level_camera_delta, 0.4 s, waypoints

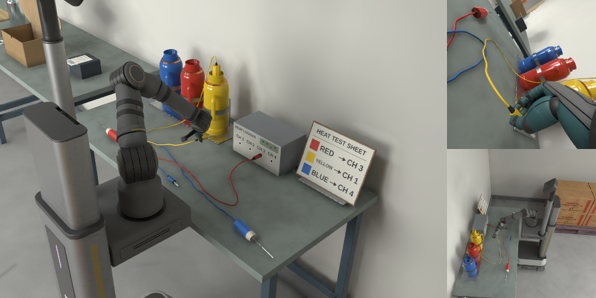R -83 1002 1673, 18 94 28, -34 -21 92, 9, tips 13 28 104, 18 50 106, 3 50 105. Base. Camera 1083, 0 53 85, 100 -1 0

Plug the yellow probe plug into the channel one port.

R563515464479465499491t502521491i499486494m500494497 B500500500
